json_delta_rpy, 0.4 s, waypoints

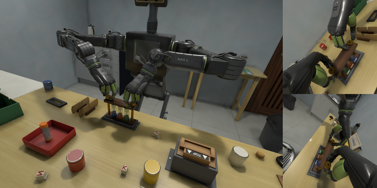R 424 -64 135, 0 0 -100, 15 99 0, 29, tips 15 25 124, 24 69 125, 7 69 125, -10 40 64, -21 39 58. L 426 71 131, -2 -1 -100, -90 43 1, 29, tips 15 -25 124, 24 -69 126, 6 -69 125, -10 -40 66, -22 -39 59. Base. Camera 912 278 466, -83 -29 -48, -37 93 7

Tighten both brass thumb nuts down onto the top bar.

{"right": {"position": {"x": 1.8, "y": -0.9, "z": -1.2}, "rotation": {"roll": 0.0, "pitch": -0.3, "yaw": 46.3}, "grip": 0.24, "thumb": {"thumb_x": 0.0, "thumb_y": 3.0, "thumb_z": -0.5}, "index": {"index_x": 0.0, "index_y": -1.5, "index_z": -0.5}, "middle": {"middle_x": 0.0, "middle_y": -2.0, "middle_z": -0.5}, "ring": {"ring_x": 0.0, "ring_y": 0.0, "ring_z": 2.0}, "little": {"little_x": 0.1, "little_y": 0.1, "little_z": 0.8}}, "left": {"position": {"x": 1.6, "y": -0.1, "z": -1.0}, "rotation": {"roll": 1.1, "pitch": -0.3, "yaw": 46.4}, "grip": 0.24, "thumb": {"thumb_x": -0.1, "thumb_y": -2.5, "thumb_z": -0.5}, "index": {"index_x": 0.0, "index_y": 3.0, "index_z": -1.0}, "middle": {"middle_x": 0.0, "middle_y": 1.0, "middle_z": -0.5}, "ring": {"ring_x": 0.0, "ring_y": 0.1, "ring_z": -0.1}, "little": {"little_x": 0.1, "little_y": 0.0, "little_z": 0.5}}, "base": {"forward": -0.1, "left": 0.0, "turn_left": 0.0}}
